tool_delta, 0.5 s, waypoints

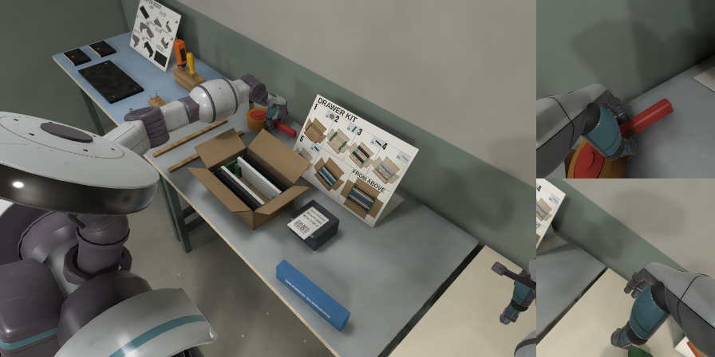R 545 772 384, -1 100 2, 70 -1 72, 85, tips 21 5 153, 30 110 155, 6 110 155. L 30 973 1309, 0 100 1, -69 1 -73, 36, tips 21 -30 153, 30 -86 154, 6 -87 154. Base. Camera 1009, 0 71 70, 100 0 0

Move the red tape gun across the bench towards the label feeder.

R500500500500500500501t500500500i500500500m500500500 L499501501500500500489t500494500i500504500m500505500 B500500500
